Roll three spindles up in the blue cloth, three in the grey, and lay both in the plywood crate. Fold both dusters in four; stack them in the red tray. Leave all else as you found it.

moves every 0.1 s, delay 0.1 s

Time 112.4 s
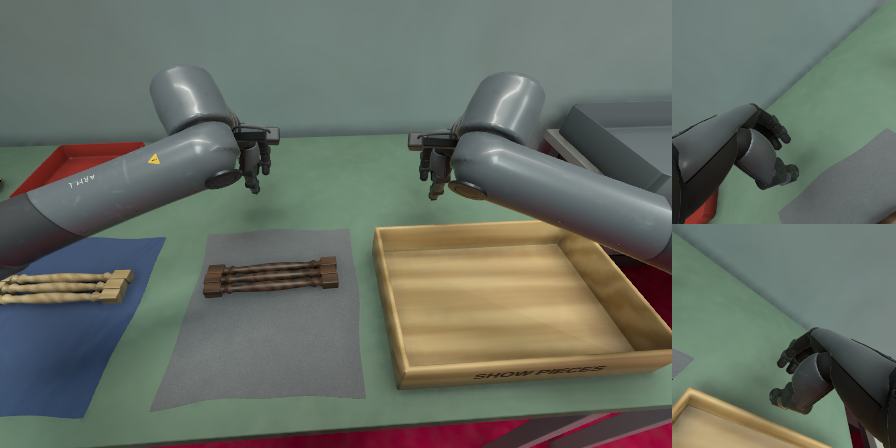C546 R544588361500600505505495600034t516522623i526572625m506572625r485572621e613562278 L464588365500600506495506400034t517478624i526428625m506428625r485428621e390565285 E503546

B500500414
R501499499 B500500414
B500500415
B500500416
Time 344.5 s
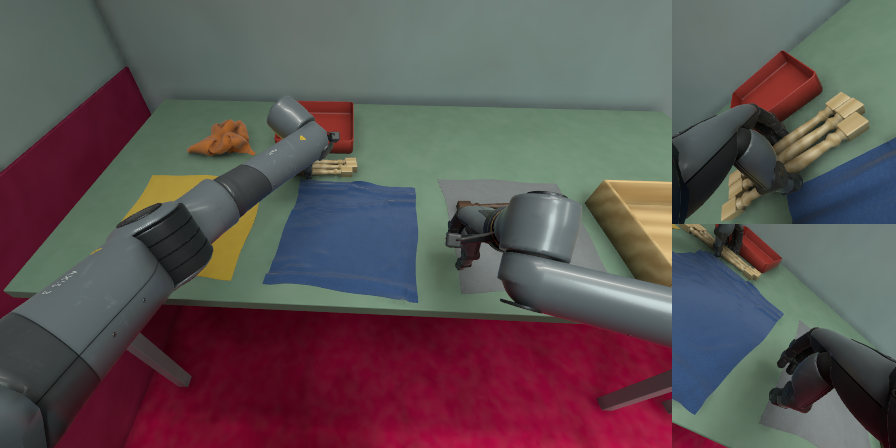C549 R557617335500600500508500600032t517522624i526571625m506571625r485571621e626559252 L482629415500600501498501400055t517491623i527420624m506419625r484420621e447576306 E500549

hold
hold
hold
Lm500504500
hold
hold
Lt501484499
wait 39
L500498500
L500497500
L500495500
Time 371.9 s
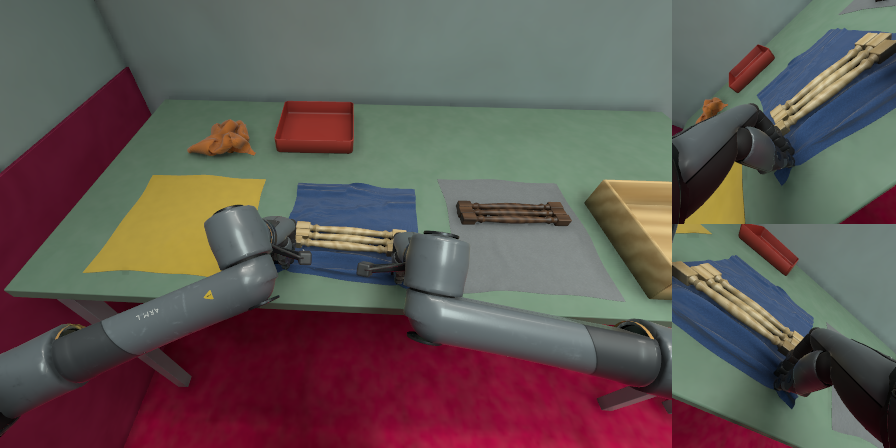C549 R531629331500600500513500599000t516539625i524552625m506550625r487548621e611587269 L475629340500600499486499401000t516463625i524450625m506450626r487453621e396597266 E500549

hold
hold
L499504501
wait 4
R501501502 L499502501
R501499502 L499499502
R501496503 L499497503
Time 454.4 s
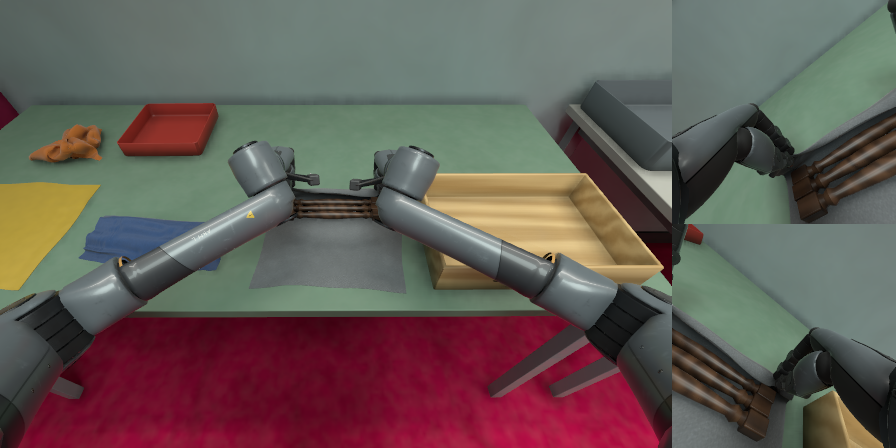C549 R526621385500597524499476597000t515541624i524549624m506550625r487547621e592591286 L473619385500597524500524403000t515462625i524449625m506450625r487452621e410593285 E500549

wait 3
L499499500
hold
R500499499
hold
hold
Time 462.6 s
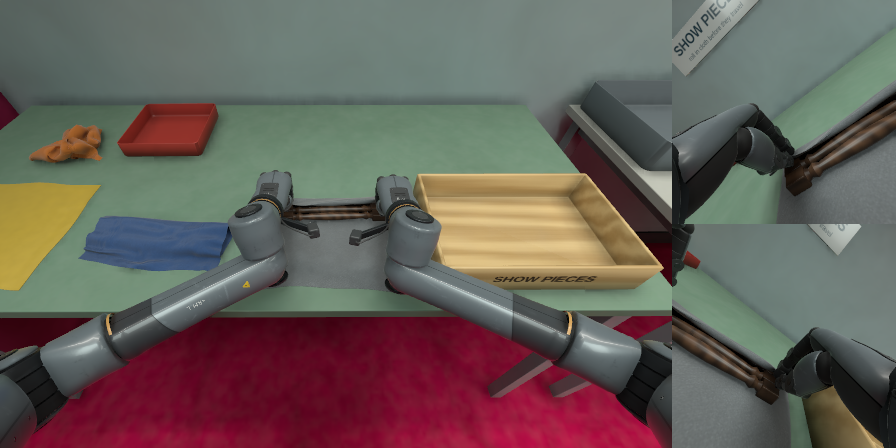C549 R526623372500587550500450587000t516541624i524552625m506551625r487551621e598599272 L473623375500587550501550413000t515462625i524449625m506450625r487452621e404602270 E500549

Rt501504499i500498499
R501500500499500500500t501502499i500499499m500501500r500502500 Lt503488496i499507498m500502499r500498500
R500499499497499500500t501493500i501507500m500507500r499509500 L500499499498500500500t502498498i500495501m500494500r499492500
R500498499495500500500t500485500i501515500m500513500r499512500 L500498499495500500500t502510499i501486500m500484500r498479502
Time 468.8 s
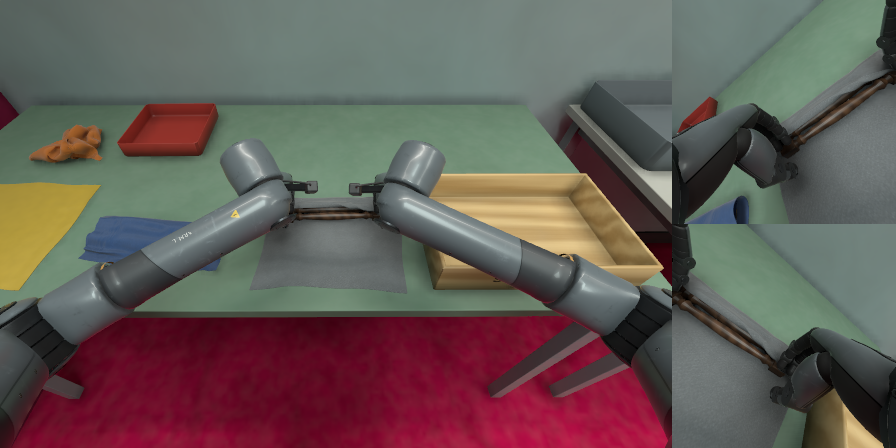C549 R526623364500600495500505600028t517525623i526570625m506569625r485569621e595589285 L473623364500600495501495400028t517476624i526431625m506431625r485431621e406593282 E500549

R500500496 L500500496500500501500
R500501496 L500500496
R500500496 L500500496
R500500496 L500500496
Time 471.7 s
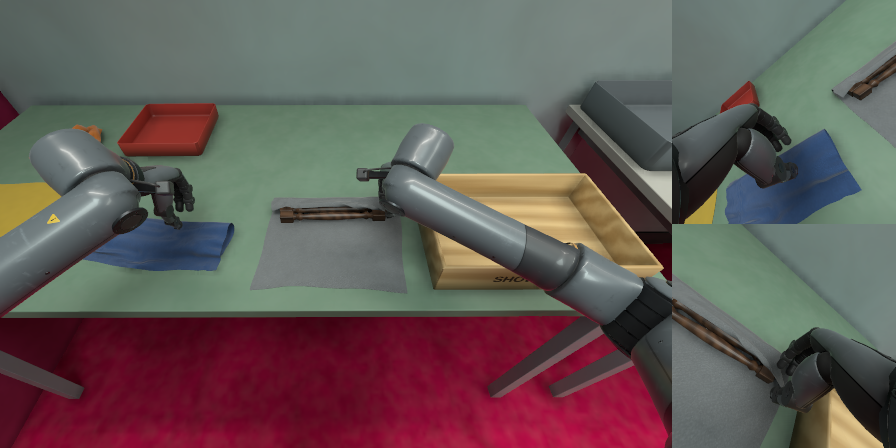C549 R529620369500600494500506600028t517525623i526570625m506569625r485569621e595587286 L424609351501600500500500400028t517476624i526431625m506431625r485431621e379579250 E500549

L490498498
L495500499
L498500500
hold
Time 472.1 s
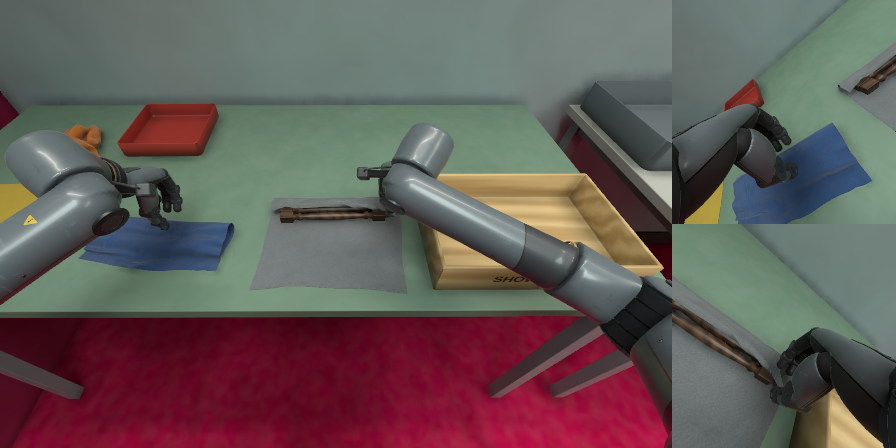C549 R529620370500600494500506600028t517525623i526570625m506569625r485569621e595587287 L420608350501600500500500400028t517476624i526431625m506431625r485431621e377576246 E500549

hold
R497500501
R492500502
R485499503
R479500505501499500500
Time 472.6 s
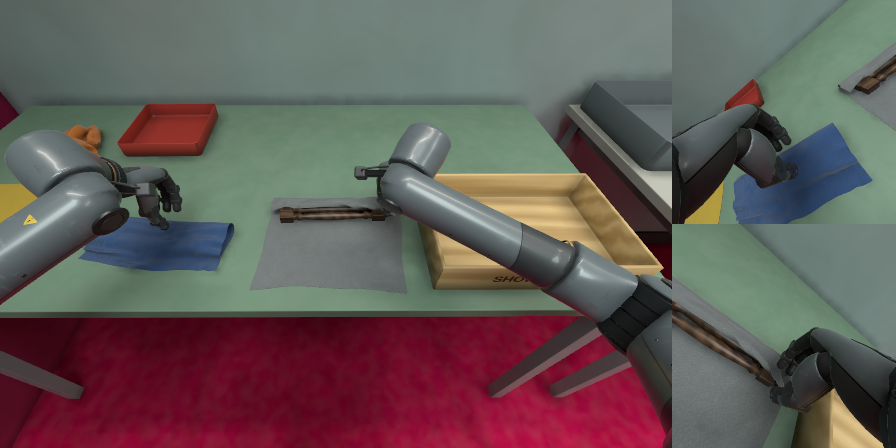C549 R527620370500600494500506600028t517525623i526570625m506569625r485569621e593587288 L420608350500600500500500400028t517476624i526431625m506431625r485431621e377576246 E500549

R474500506
R470500505
R469500504e478498514
R470501503e479497513
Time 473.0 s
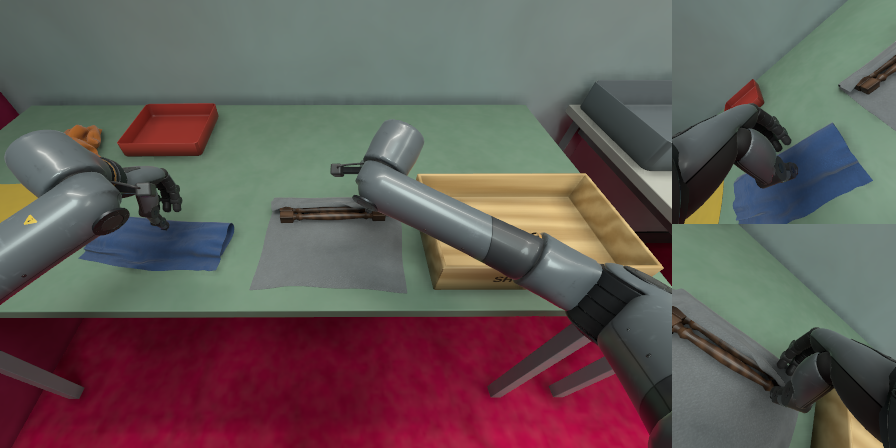C549 R516620372500600495499505600028t517525623i526570625m506569625r485569621e585588292 L420608350500600500500500400028t517476624i526431625m506431625r485431621e377576246 E500549

R472501503
R475501502
R482503500
R488504500
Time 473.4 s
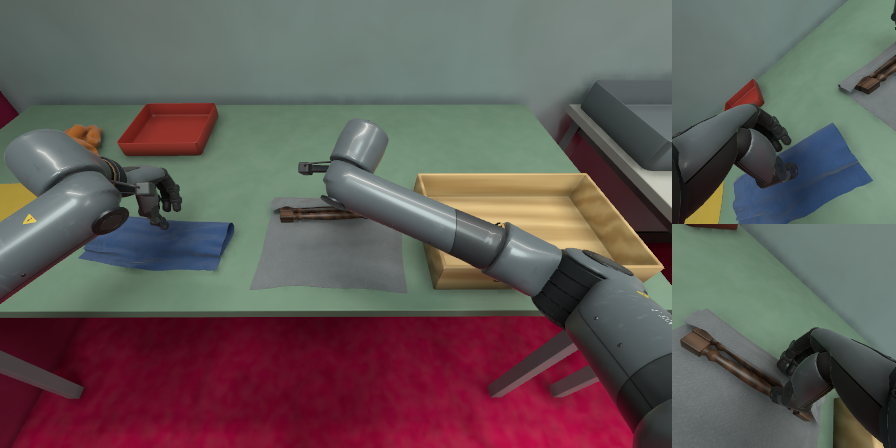C549 R504620374500600495499505600028t517525623i526570625m506569625r485569621e576587297 L420608350501600500500500400028t517476624i526431625m506431625r485431621e377576246 E500549

R493504500
R497504500
R499503500
R500502500
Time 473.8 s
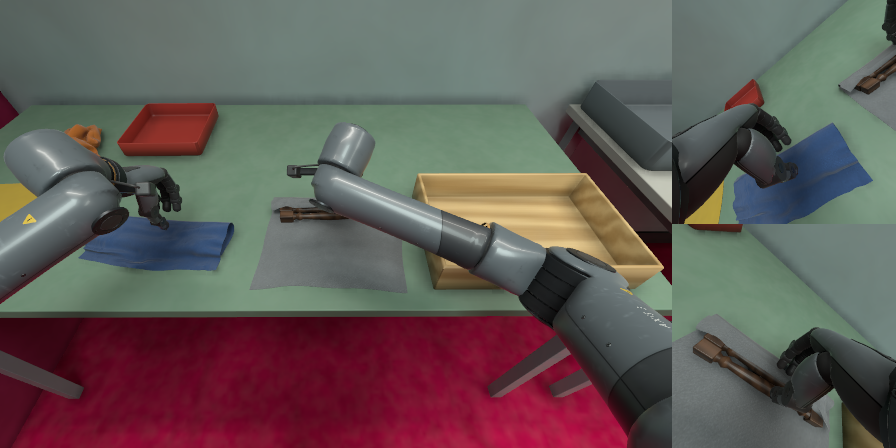C549 R500622374500600495499505600028t517525623i526570625m506569625r485569621e573587298 L420608350501600500500500400028t517476624i526431625m506431625r485431621e377576246 E500549

hold
hold
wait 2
R501501500
hold
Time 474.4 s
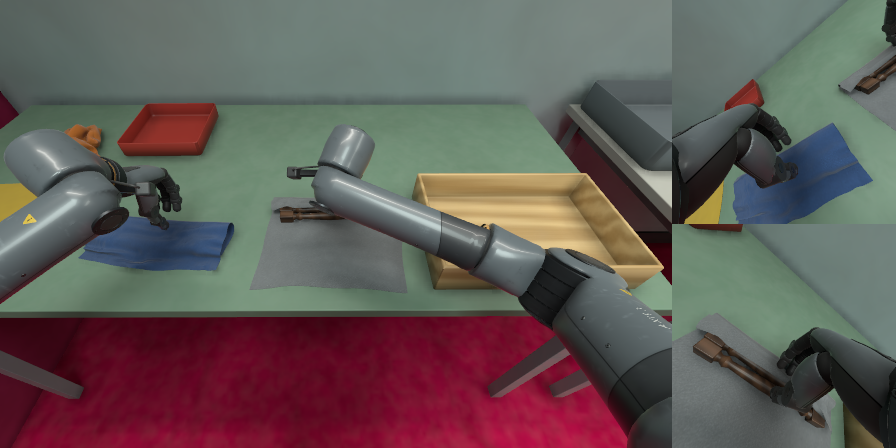C549 R500622374500600495499505600028t517525623i526570625m506569625r485569621e573587298 L420608350501600500500500400028t517476624i526431625m506431625r485431621e377576246 E500549

hold
hold
R500501500
hold
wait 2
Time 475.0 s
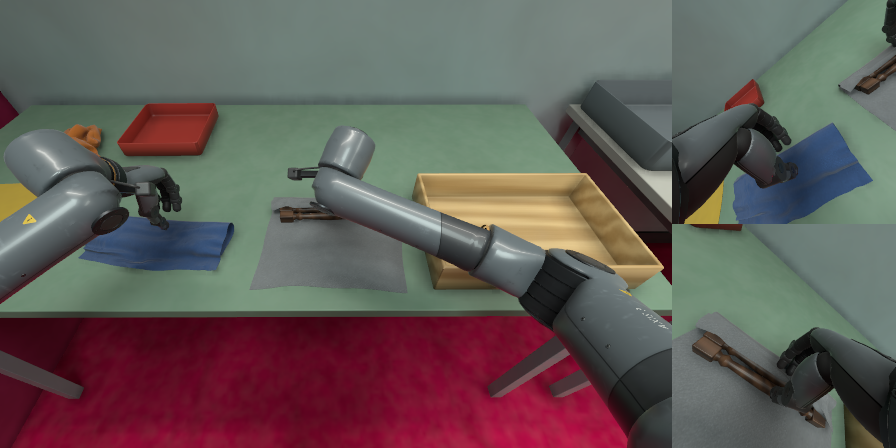C549 R500623374500600495499505600028t517525623i526570625m506569625r485569621e573588298 L420608350501600500500500400028t517476624i526431625m506431625r485431621e377576246 E500549

R500501499
hold
hold
R500500500
hold
R500501500
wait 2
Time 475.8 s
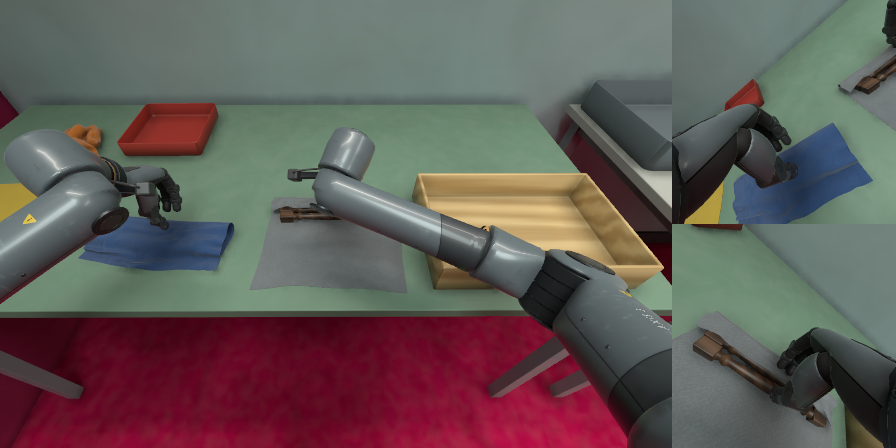C549 R500624374500600495499505600028t517525623i526570625m506569625r485569621e573588297 L420608350501600500500500400028t517476624i526431625m506431625r485431621e377576246 E500549

R500500500
hold
R500501500
hold
R500501500
R500500500
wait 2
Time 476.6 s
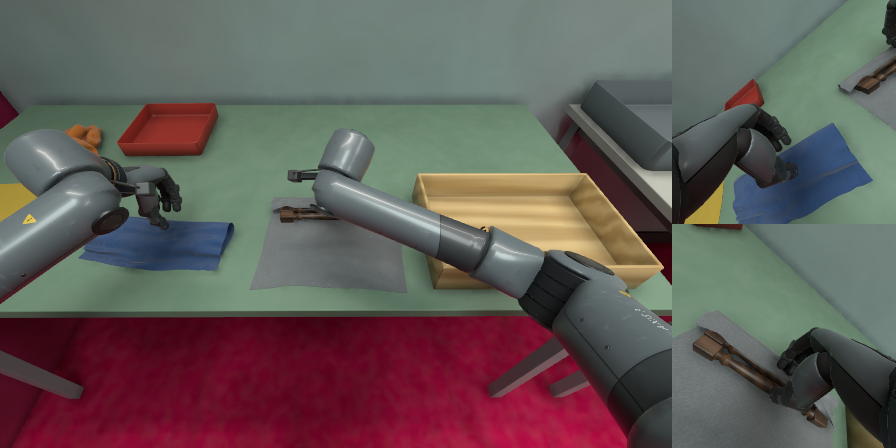C549 R500624374500600495499505600028t517525623i526569625m506569625r485569621e573588297 L420608350501600500500500400028t517476624i526431625m506431625r485431621e377576246 E500549

hold
Ri500499500
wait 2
R499500498
R499500497i500501500
R500500496
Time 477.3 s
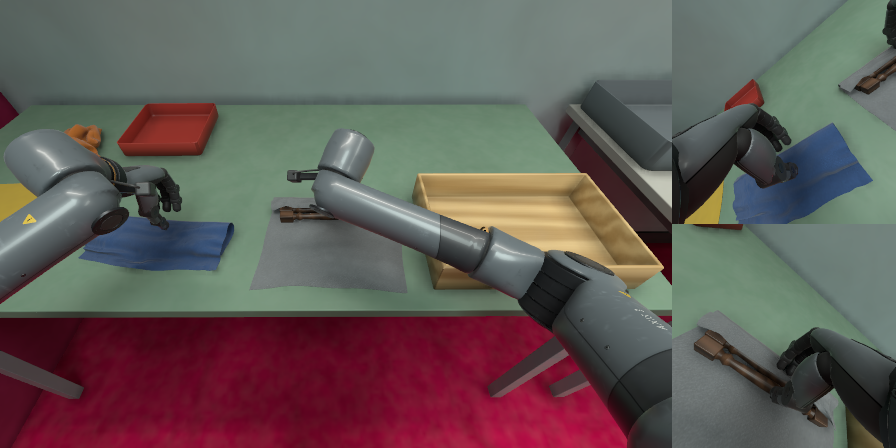C549 R500624373500600495499505600027t517525623i525568625m506569625r485569621e573588297 L420608350501600500500500400028t517476624i526431625m506431625r485431621e377576246 E500549

R501500496
R500500496
R500500497
R500500497
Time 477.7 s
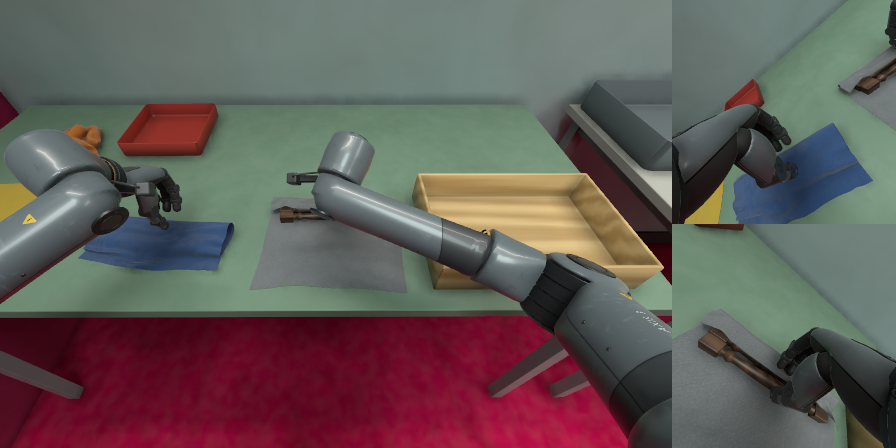C549 R500624372500600495499505600028t517525623i526569625m506569625r485569621e574589297 L420608350501600500500500400028t517476624i526431625m506431625r485431621e377576246 E500549

R500500496
R500500496
R500500496
R500500496
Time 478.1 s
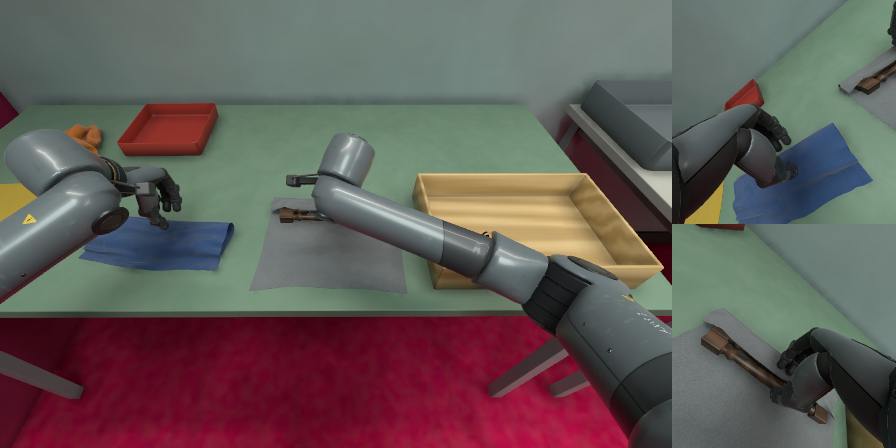C549 R500624370500600495499505600028t517525623i526569625m506569625r485569621e574589296 L420608350501600500500500400028t517476624i526431625m506431625r485431621e377576246 E500549

R500501497
R500501497
R500500496m500499500
R500500496
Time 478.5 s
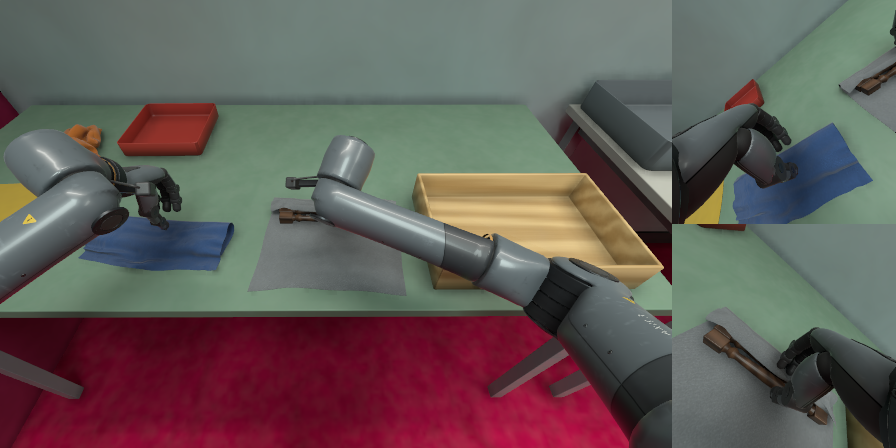C549 R500624369500600495499505600028t517525623i526569625m506569625r485569621e575590296 L420608350501600500500500400028t517476624i526431625m506431625r485431621e377576246 E500549

R500500497
hold
hold
Rt500498501i500502500m500502500r500502500 Li500499500m500499500r500499500
R500498500 L501500499t500502500i500498500m500498500r500498500
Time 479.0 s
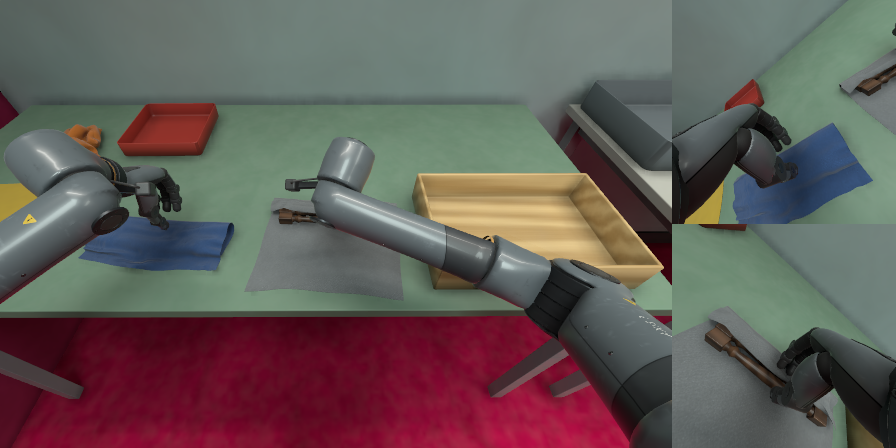C549 R500624368500600495499505600028t517525623i526569625m506569625r485569621e575590295 L420608350501600500500500400028t517476624i526431625m506431625r485431621e377576246 E500549

R500496500t500498500i500501500m500502500 L502500499
R501493500 L503500499
R501492500 L505500498
R501491498 L506500497
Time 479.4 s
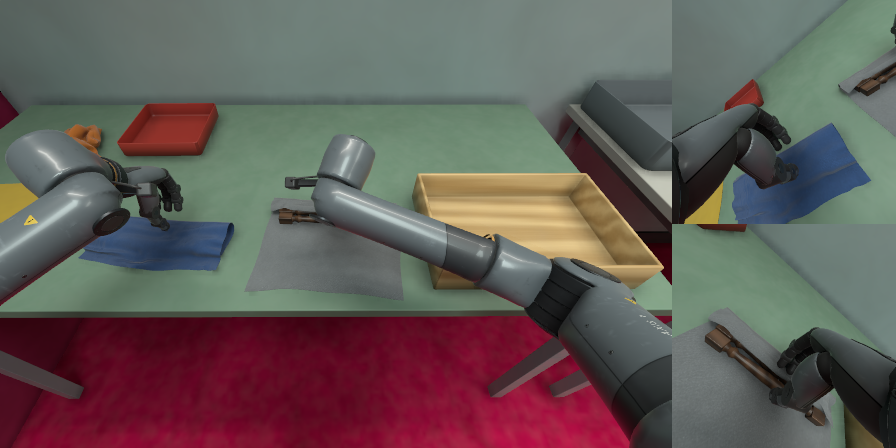C549 R500622368500600495499505600032t517522624i526571625m506571625r485571621e575590296 L421608350501600500500500400032t517477624i526429625m506429625r485429621e377576246 E500549

R504491495 L510500496
R507491492501500500500 L515500495
R511492487 L521501494
R516492482501500500500 L527501494
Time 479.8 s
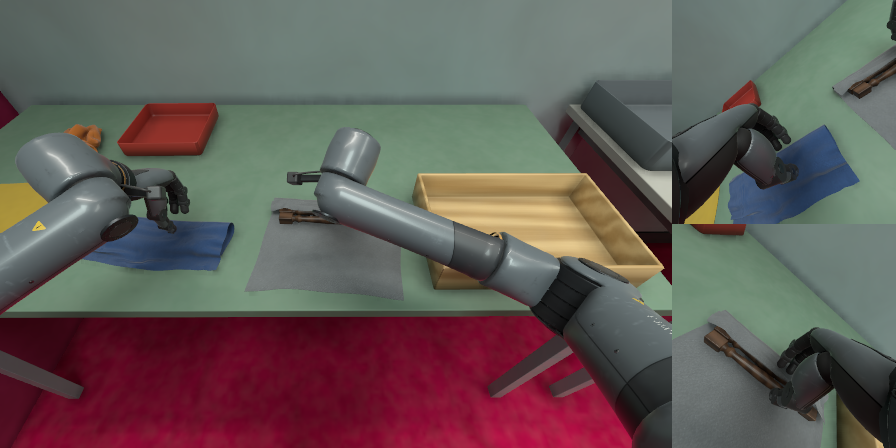C549 R502618366500600496499504600032t517522623i526571625m506571625r485571621e577589295 L425608348501600500500500400032t517478624i526429625m506429625r485429621e377577247 E500549

R519493478502500500500 L531501492
R520493477502501500500 L534501491
R520493475501501500500e523501485 L535502491
R519494475501500499500e523499485 L535503491499500500500
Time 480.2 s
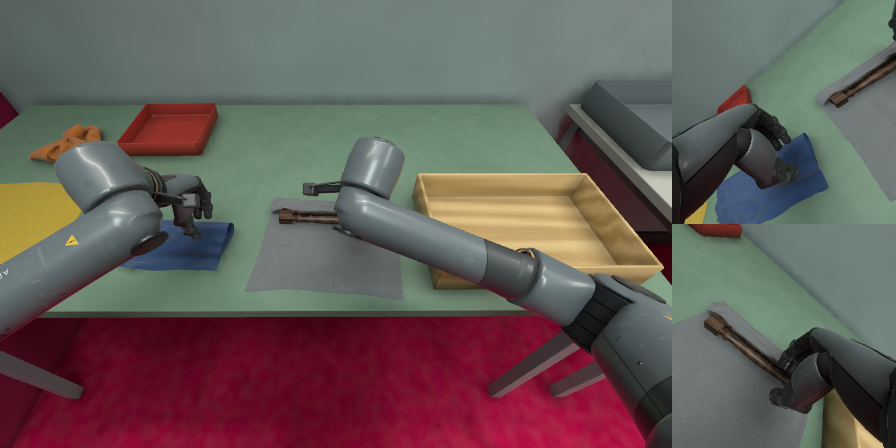C549 R509615357500600499500501600032t517522623i526571625m506571625r485571621e586591289 L438609345500600501500501400032t517478624i526429625m506429625r485429621e380581252 E500549

R517496474 L534504489
R515498473500500500500 L533504488
R514499472 L533505487500500500500
R513499472 L532505487
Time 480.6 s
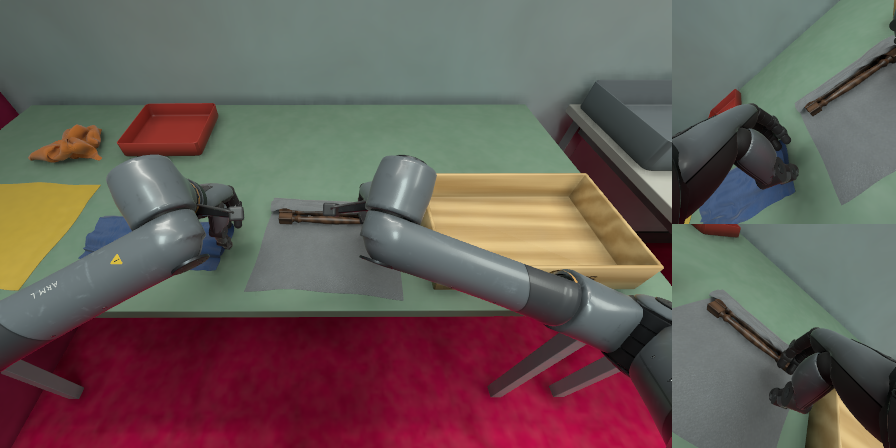C549 R517613345500600500500500600032t517522623i526571625m506571625r485571621e596592282 L453610340500600500500500400032t517478624i526429625m506429625r485429621e385586259 E500549

R511500474 L529505488
R509500478 L525504490
R507500485 L518503493
R504500491 L511502496
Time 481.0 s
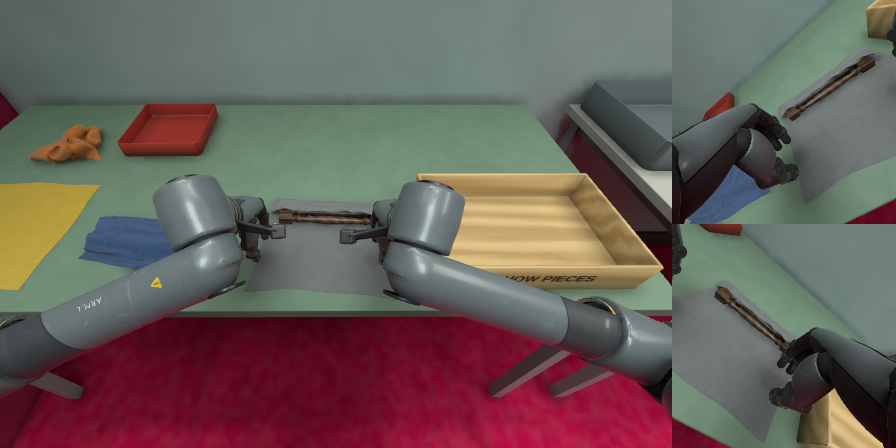C549 R522613334500600500500500600032t517522623i526571625m506571625r485571621e602593274 L466612335500600500500500400032t517478624i526429625m506429625r485429621e390591265 E500549

hold
R500500499
hold
L500500500
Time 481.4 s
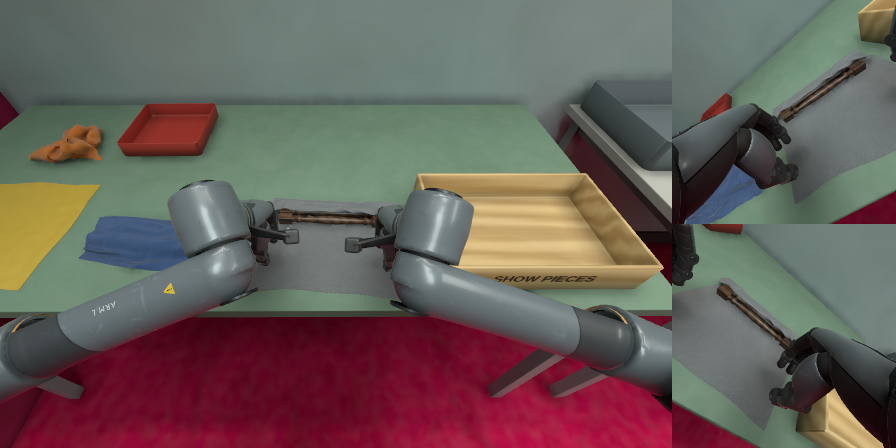C549 R523613332500600500500500600032t517522623i526571625m506571625r485571621e603593273 L469613334500600500500500400032t517478624i526429625m506429625r485429621e392592266 E500549

hold
hold
hold
L501500500
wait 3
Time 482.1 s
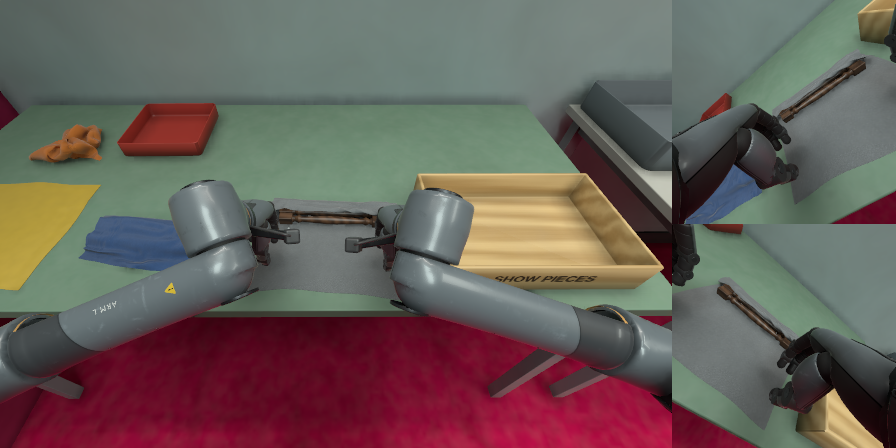C549 R523613332500600500500500600032t517522623i526571625m506571625r485571621e603593273 L469613334500600500500500400032t517478624i526429625m506429625r485429621e392592267 E500549

R500502499 L500503499
R499506498500501500500 L499506499
R499511496500502500500 L498511498500502500500
R498515494500503500500 L498515497500503500500
R498518494500503500500e500504495 L498518496500503500500
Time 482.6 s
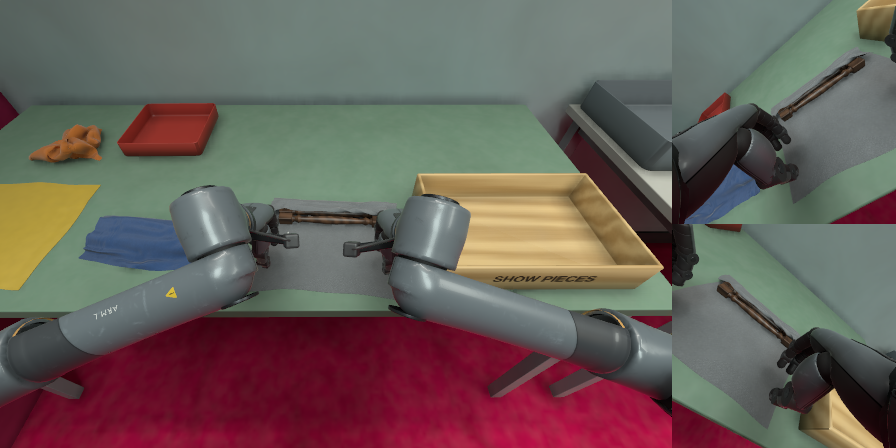C549 R523616331500600500501500600032t517522623i526571625m506571625r485571621e603594272 L469616334500600500499500400032t517478624i526429625m506429625r485429621e392592265 E500549

R498519495500503500500e500504495 L499519496
R499517496e500504495 L499517497500502500500
R499514497500501500500 L499514499
R500510499 L500511500
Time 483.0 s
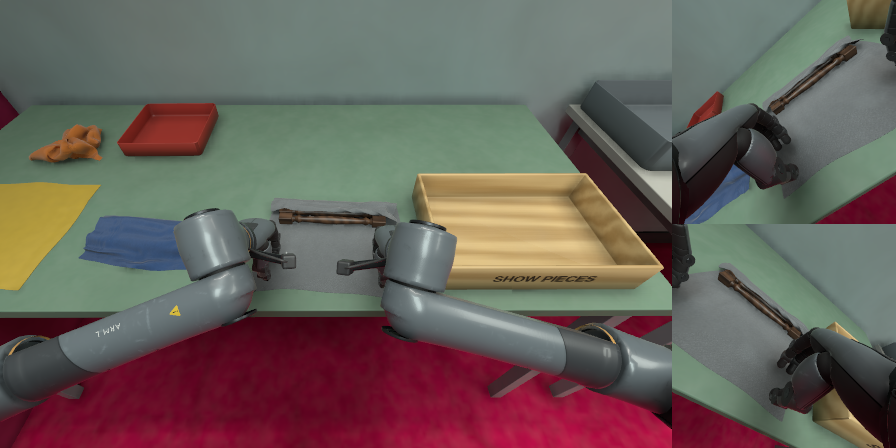C549 R522623329500600500505500600032t517522623i526571625m506571625r485571621e603596270 L468623332500600500495500400032t517478624i526429625m506429625r485429621e390593261 E500549

R500507500 L500508500
R500505500 L500505500
R500504500 L500503500
hold
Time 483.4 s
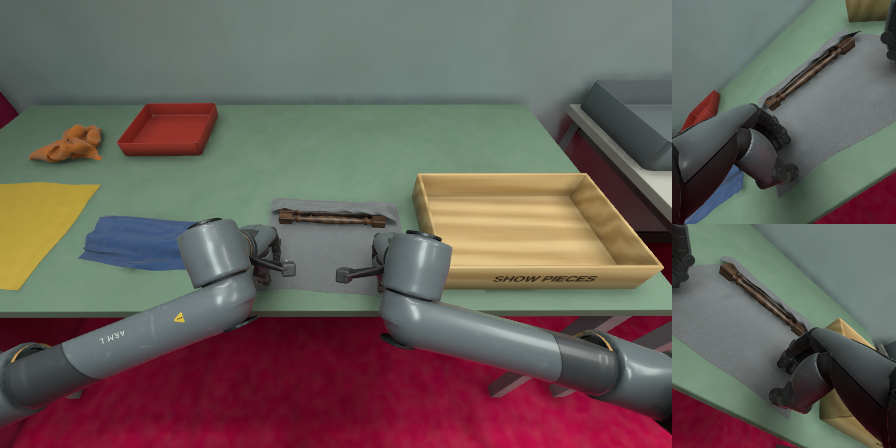C549 R522627329500600500506500600032t517522623i526571625m506571625r485571621e603597268 L468627332500600500495500400032t517478624i526429625m506429625r485429621e390594259 E500549

hold
hold
R500501500 L500501500
R500503500 L500503500
R500505500 L500505500
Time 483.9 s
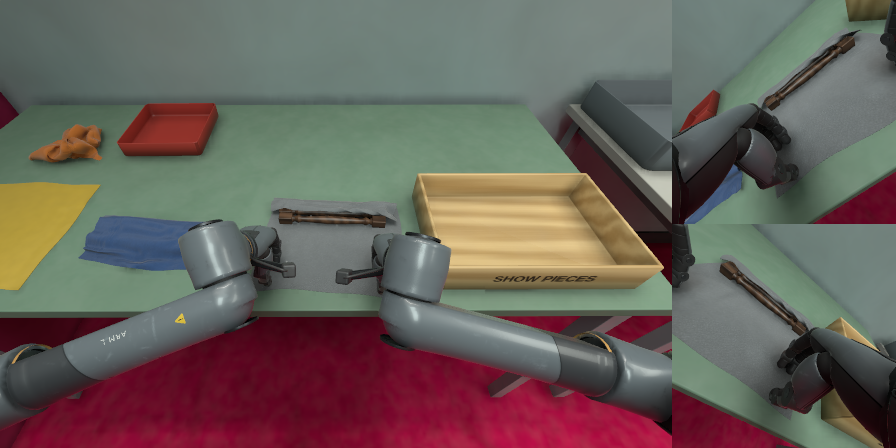C549 R522628329500600500506500600032t517522623i526571625m506571625r485571621e603597268 L468628332500600500495500400032t517478624i526429625m506429625r485429621e390594259 E500549

R500505500 L500506500
R500505500 L500506499
R500505500 L500505499
R500506499 L500505500
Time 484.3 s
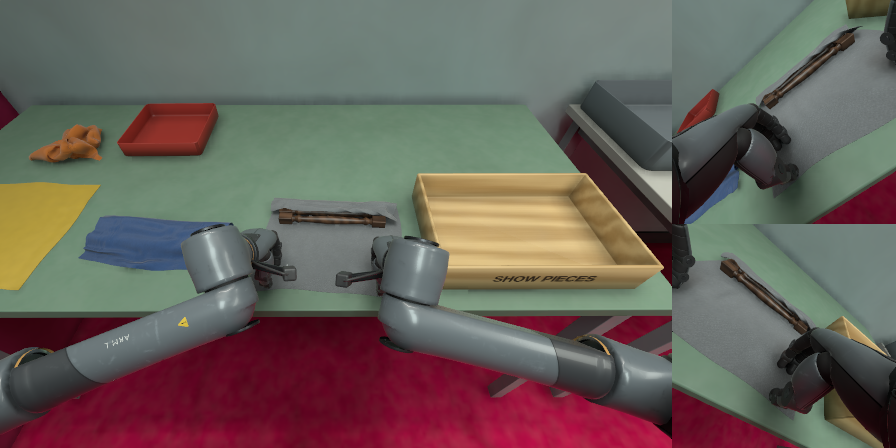C549 R522629329500600501506499600032t517522623i526571625m506571624r485571621e603597268 L468630333500600500495500400032t517477624i526429625m506429625r485429621e390595259 E500549

L500505500
R500505500
R501504500 L500504500
hold
Rt500500501
Lm500499500
L500503500
R500504500
hold
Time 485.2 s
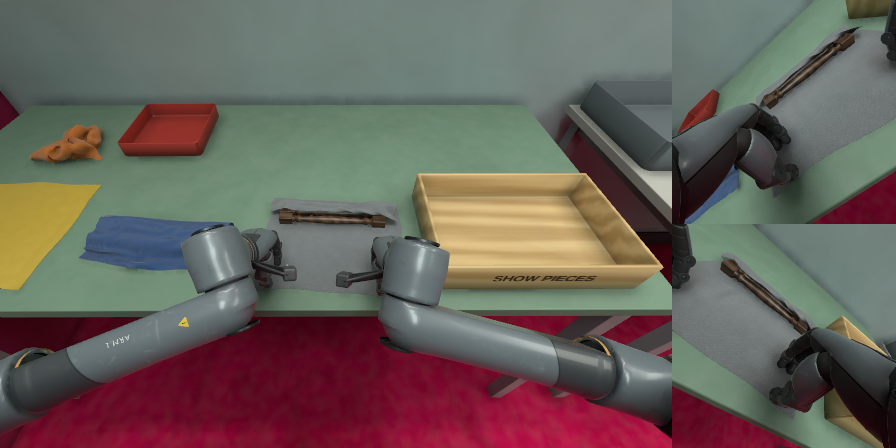C549 R522629329500600500506500600031t517523624i526571625m506571625r485571621e603597268 L468630333500600501495501400032t517478624i526429625m506429624r485429621e391595259 E500549

hold
Rt500504500i500497500m500497500r500496500 Lt500497500i500503500m500503500r500504500
Rt500506500i500495500m500495500r501494500 Lt500495500i499505500m500505500r501506500
R501503501499500500500i500495500m500495500 Li499505500
Rt501506500i499495500m500495500r501494500 Lt500495500i499506500m500505500r501506500
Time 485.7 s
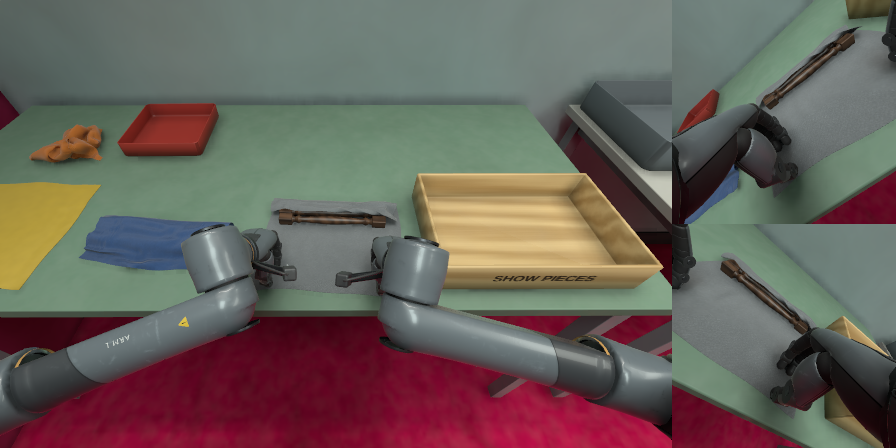C549 R522629329500600500505500600026t516525624i525568625m506568625r486567621e603598268 L468630333500600501495501400026t517475624i525432625m506432624r486434621e391595259 E500549

R501503502t501506500i499495500m500495500r501494500 L500504501t500496500i499506500m500505500r501506500
Rt500506500i499495500m500495500r501494500 L500504501t500496500i499506500m500505500r501506500
R501504501t500506500i499494500m500495500r501494499 Lt500496500i499506500m500505500r501506500
R501504502t500507500i499494500m500495500r501494499 L500504501t500495500i499506500m500505500r501506500
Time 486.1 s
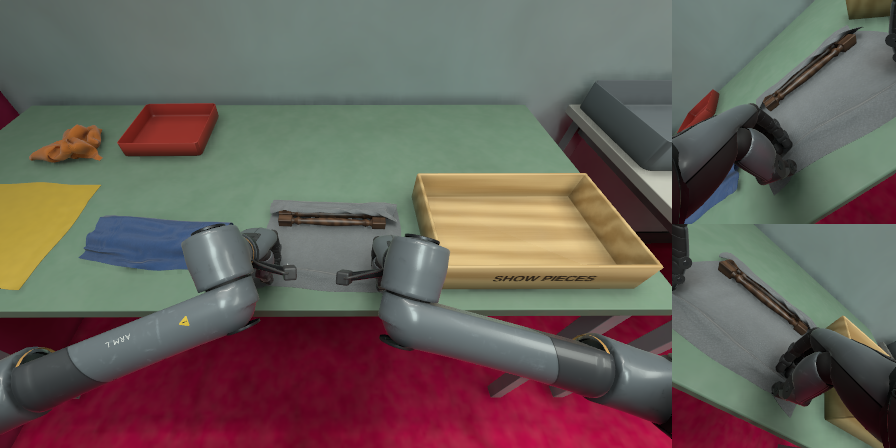C549 R522629329500600500505501600013t517532624i525562625m506562625r486560621e603597268 L468630333500600501495501400016t516470624i525438625m506438625r486441621e391595259 E500549

R501504502t500507500i499494500m500495500r500494500 Lt500495500i499507500m500505500r501506499
R501504502t500508499i499493499m500495500 L499504501t500495500i499507499m500505500r501506499
R501504502t500508499i499493499m500495500r500495500 L499504501t500495500i499507499m500505500r501506500
R501503502t500508500i499494500m500495500r500494500 Lt500495500i499506499m500505500
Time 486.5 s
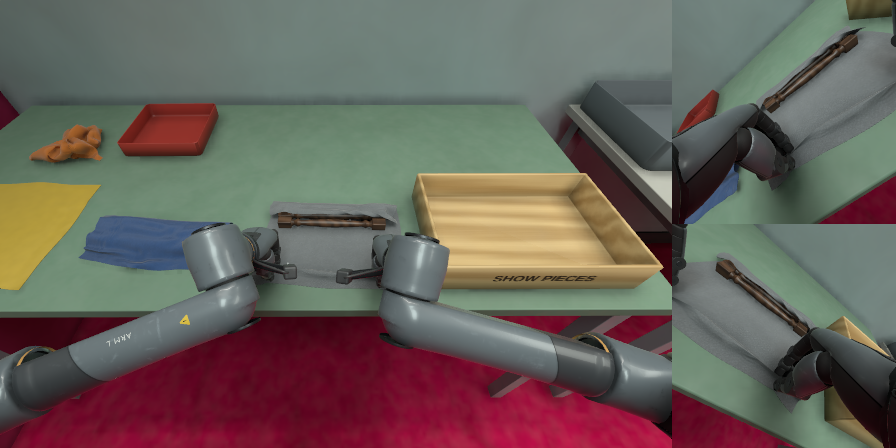C549 R522629330500600499505501600000t516539624i524554625m506555625r487553621e602597268 L468630333500600501495501400003t517465624i524446625m506444625r487448621e391595259 E500549

R501503502i499494500m500494500 L499504502t500494500i500505499m500505500r500503500
R501504503t501502498i499493498m500494499 L499504503t500493500m500505500
Rt501510497i500494498m500497498 Lt500492499i500503499m500505499
Rt501516496i499494498m500497498 L499504502t500492499i500500501m500501499r500501500
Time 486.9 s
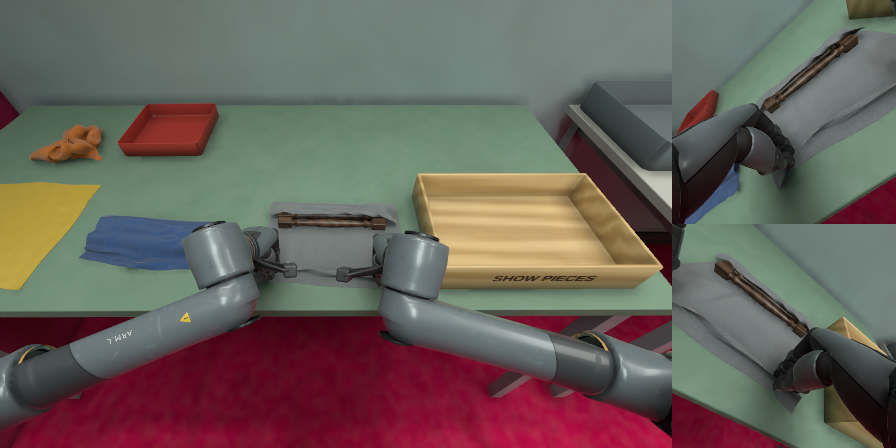C549 R522629331500600500505500600000t516537626i524551625m506551626r487548621e602597269 L468629334500600500495500400000t517462625i524451624m506450625r487452621e391595260 E500549

R500504501t502520495i499493498m500497498 L499504503t501490497i500503500m500503499
R501504502 Lt501486495i500506498m500504498
R501504503 L499504502t502485495i499507497m500505498
L499504502
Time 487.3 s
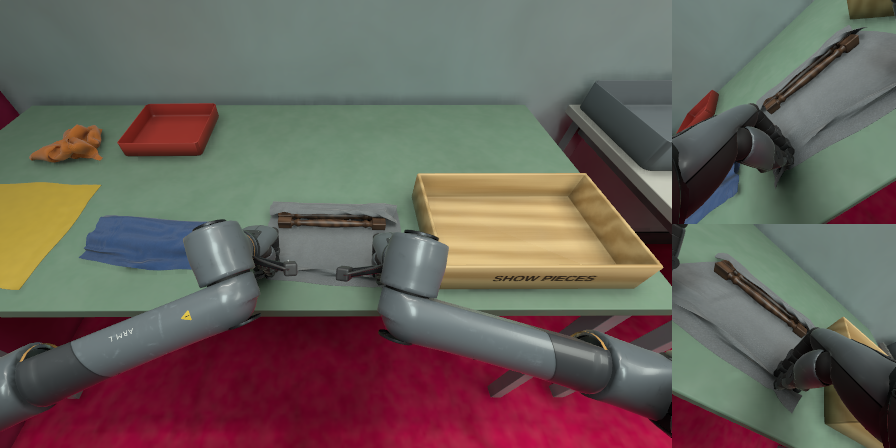C549 R522629331500600500505500600000t516540625i524553626m506552625r487548621e602597269 L468629334500600500495500400000t516459624i524450625m506450625r487453621e391595260 E500549

hold
R501504502 L499504502
hold
R501504502 L499504502
